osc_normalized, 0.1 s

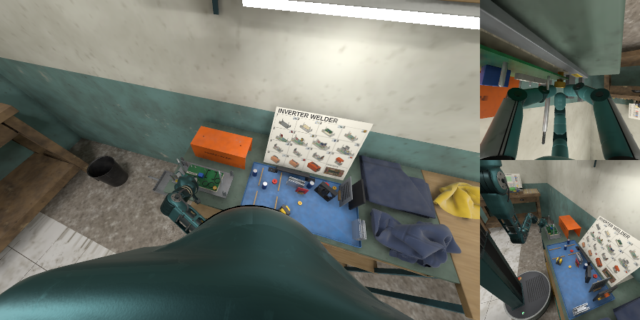R 391 361 51, 59 59 -55, -49 80 34, 6, tips 0 -16 150, 14 8 150, -2 1 146. Base. Camera 98 13 764, 53 10 -84, 19 -98 0

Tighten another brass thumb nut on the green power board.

[0.000, 0.000, 0.000, 0.000, 0.000, 0.000, 0.86, 0.000, 0.000, 0.000, 0.000, 0.000, 0.000, 0.000, 0.000, 0.000, 0.000, 0.000, 0.000]
